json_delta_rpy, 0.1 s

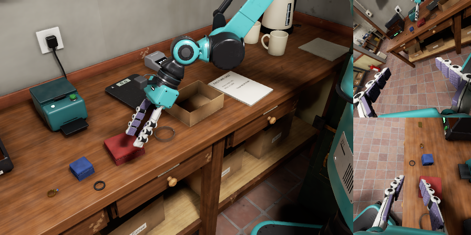R 671 22 130, 48 36 -80, 56 -83 -3, 45. L 237 432 242, 81 -36 -47, -56 -72 -40, 116. Camera 476 630 674, 11 -78 -62, -99 -12 -2

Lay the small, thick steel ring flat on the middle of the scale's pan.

{"right": {"position": {"x": 15.5, "y": 13.1, "z": -12.0}, "rotation": {"roll": -1.2, "pitch": 1.3, "yaw": -0.1}}}
